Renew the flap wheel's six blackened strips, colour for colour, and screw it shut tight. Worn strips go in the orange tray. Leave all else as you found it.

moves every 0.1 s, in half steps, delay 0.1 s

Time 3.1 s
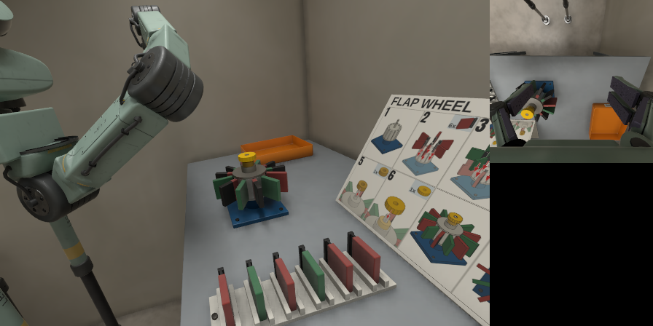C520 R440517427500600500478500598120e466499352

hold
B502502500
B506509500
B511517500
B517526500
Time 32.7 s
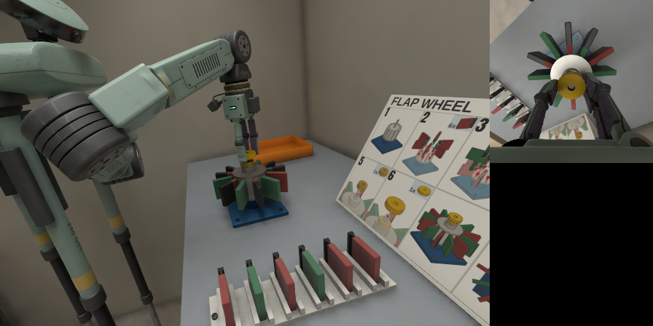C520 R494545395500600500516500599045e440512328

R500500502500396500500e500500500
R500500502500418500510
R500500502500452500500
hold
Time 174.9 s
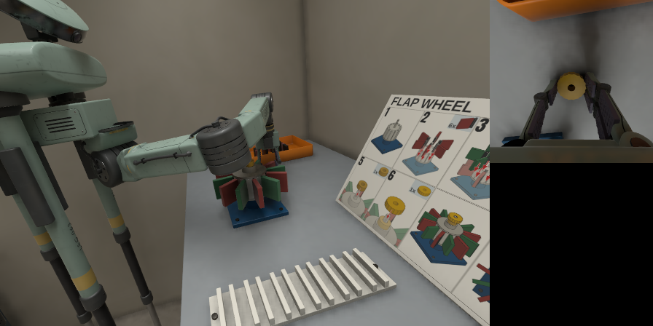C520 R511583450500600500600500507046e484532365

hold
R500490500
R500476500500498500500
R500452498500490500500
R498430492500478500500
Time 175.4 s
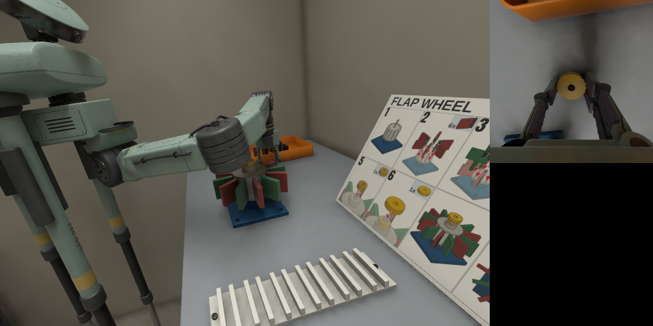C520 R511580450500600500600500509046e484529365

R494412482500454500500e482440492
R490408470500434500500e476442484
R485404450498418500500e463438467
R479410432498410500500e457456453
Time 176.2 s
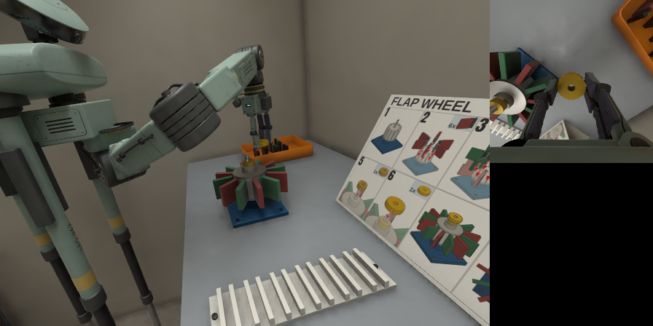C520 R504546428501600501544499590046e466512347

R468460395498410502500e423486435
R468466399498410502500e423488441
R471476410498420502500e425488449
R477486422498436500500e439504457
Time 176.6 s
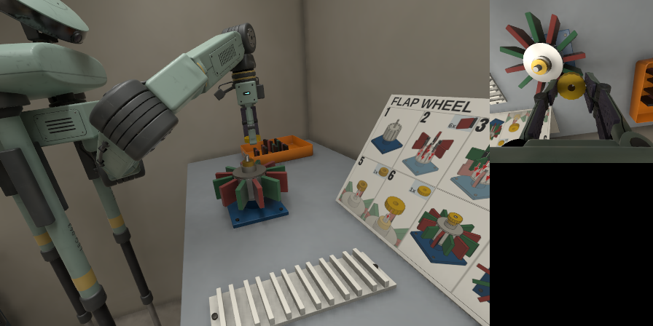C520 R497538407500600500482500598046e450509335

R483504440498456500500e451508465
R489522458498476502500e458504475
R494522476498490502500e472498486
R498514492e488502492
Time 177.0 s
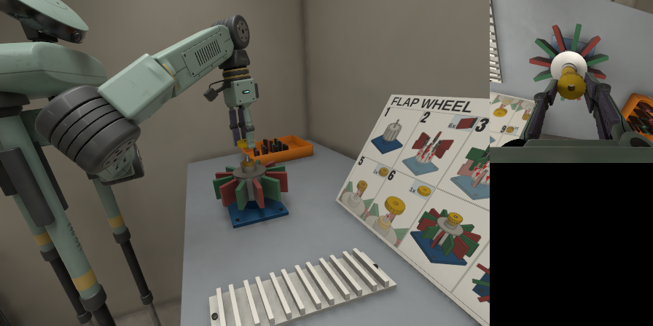C520 R494539396500600500456500590046e441510329

R500506500e496502496
hold
hold
hold
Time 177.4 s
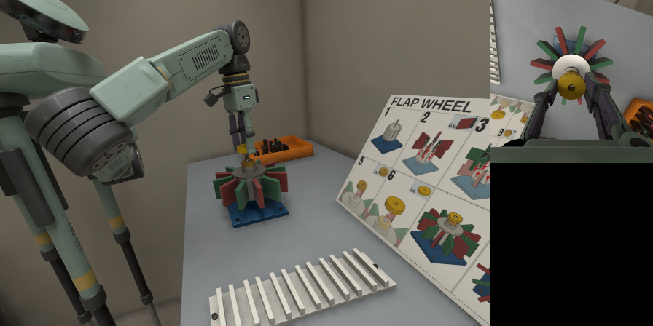C520 R494540395500600500456500590046e441510329

hold
R500502500
R500506500
R500510500
R500510500
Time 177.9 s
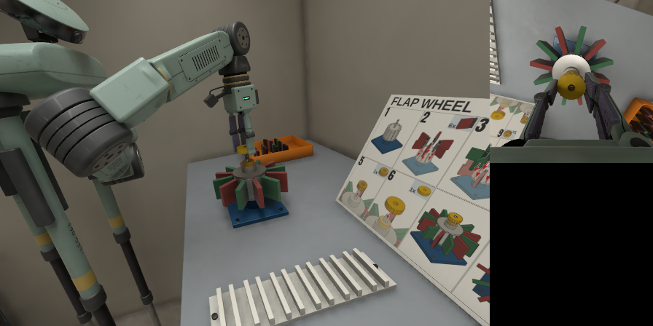C520 R494542395500600499456500590046e441511329

R500512500
R500512500
R500512500502500500500
R500510500
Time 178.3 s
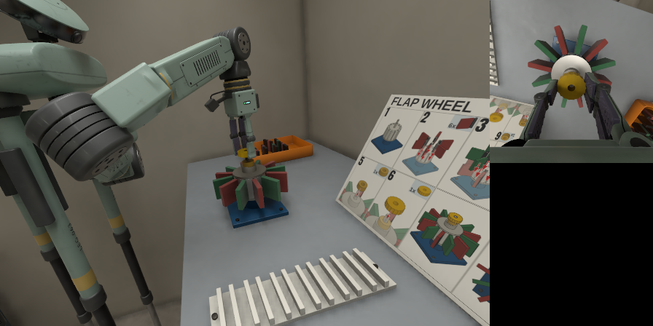C520 R494544395500600500456500590046e441512328

hold
R500502500
hold
hold
R500500500500530500500
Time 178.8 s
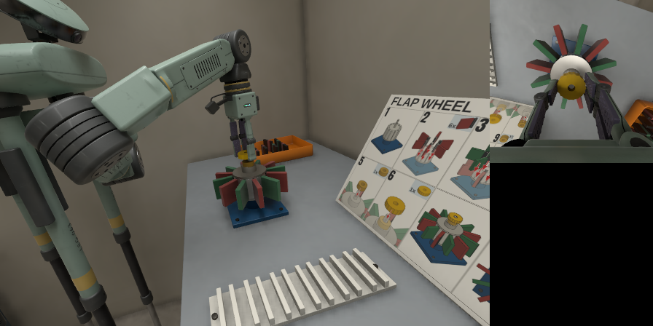C520 R494545395500600500456500590046e441513328

R500500500500564500500
R500500500500594500500
R500500500500608500500e480470506
R500500500500616500500e494494500
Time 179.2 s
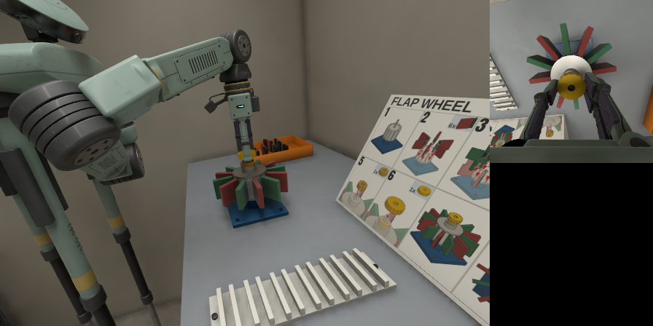C520 R494545395500600500513500599046e437506329

R500500500500622500500e502504498
R500500500500618498500e498496500
R500500500500618498500e498496502
R502500500500622500500e502504500
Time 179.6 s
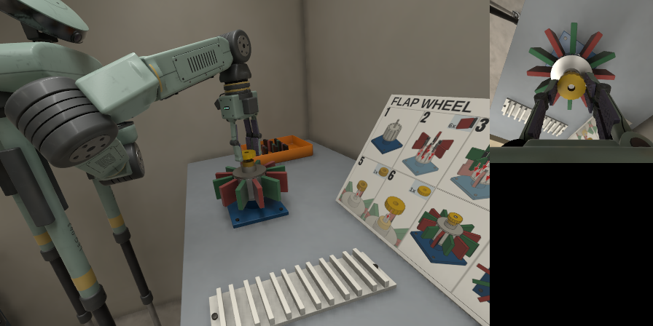C520 R494545395500600500584500554046e437506329

R502500500500620498500e502506498
R500500500500620498500e498498500
R500500500500620498500e496496500
R500500500500620498500e498500500
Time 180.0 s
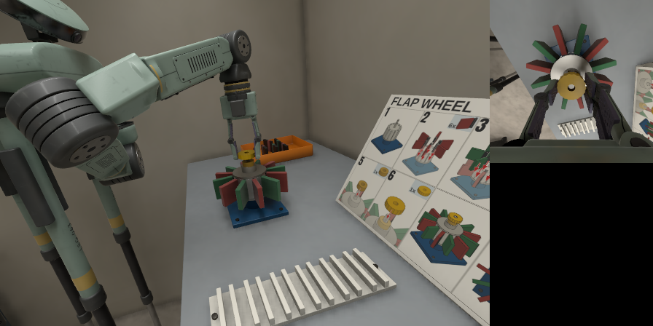C520 R494545395500600500596500471046e437506329

R502500500500620498500e504506498
R502500500500618498500e500498500
R500500500500618498500e496496500
R500500500500618498500e498500500
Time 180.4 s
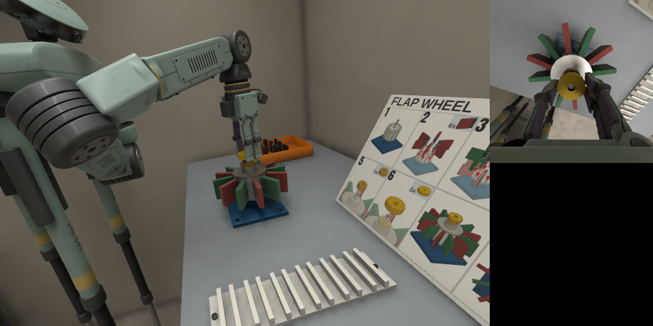C520 R494545395500600500540500408046e437507329

R500500500500620498500e498496502
R500500500500618500500e500498502
R500500500500618500500e502502500
R500500500500622500500e504506498
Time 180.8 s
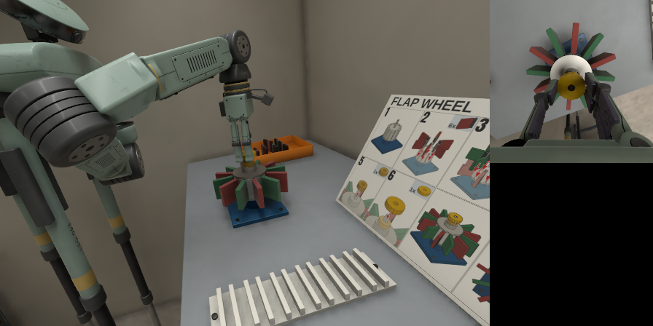C520 R494545395500600500457500410046e437507329

R500500500500620500500e498496500
R500500500500620500500e496494502
R500500500502618500500e498500500
R500500500502602500500e496496500
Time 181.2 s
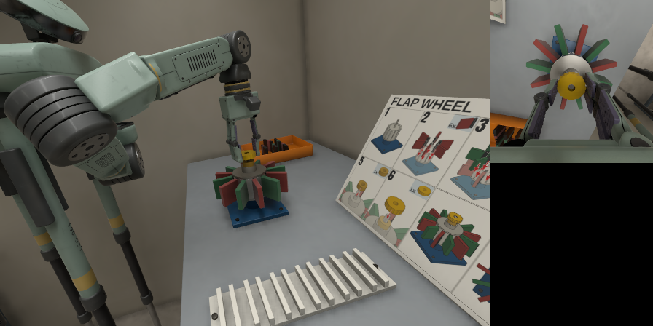C520 R494545395500600500404500473046e437506329

R500500500500584500510e496494500
R500500500500550500500
hold
hold
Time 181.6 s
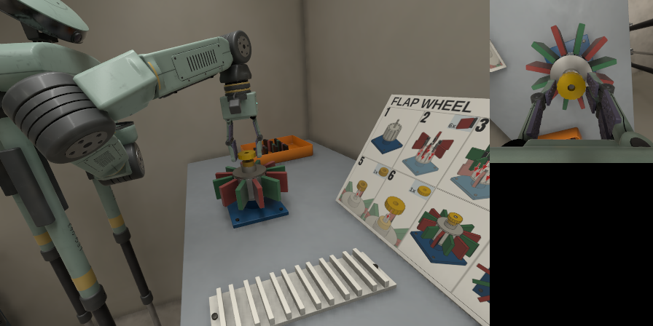C520 R494545395500600500401500513056e436505329

R500500500500496500500
R500500500500470500500
R500500500500438500500
R500502500500408500500
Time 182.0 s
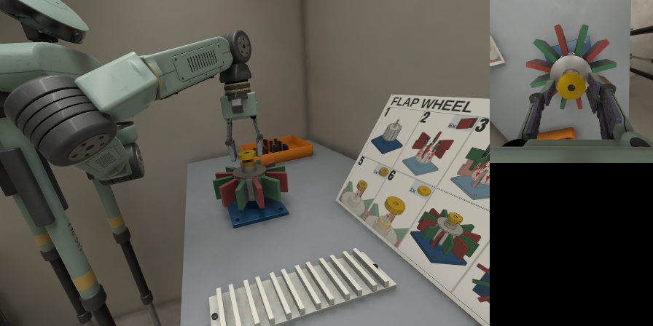C520 R494545395500600500400500492056e438508328

R500502500500388500500e520534494
R500500500500382500500e504506500
R500500500500380500500e496492502
R500500500500380500500e500500500
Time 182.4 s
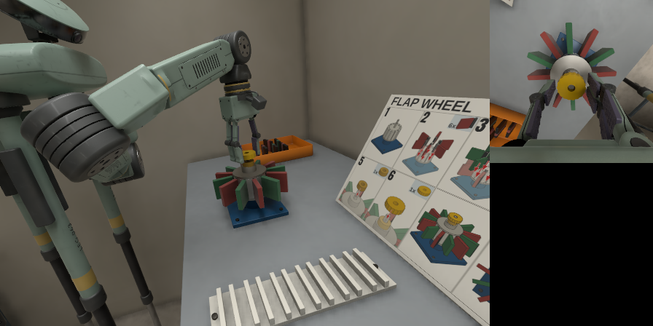C520 R494545395500600500439500421056e440511328

R500500500500380500500e502502500
R500500500500380500500e498498500
R500500500500382500500e500500500
R500500500500380500500e504504500
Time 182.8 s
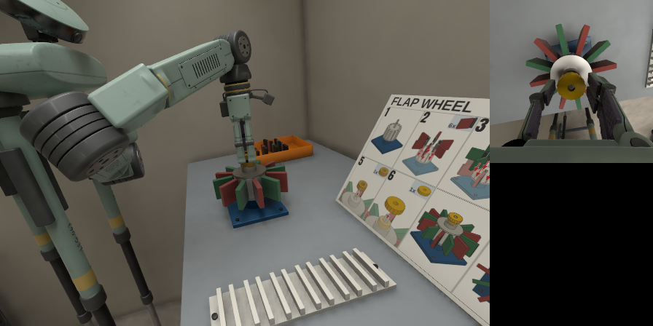C520 R494545395500600500519500402056e440512328

R500500500500380500500e500500500
R500500500500380500500e498498500
R500500500500378500500e502504500
R500500500500380500500e502502500
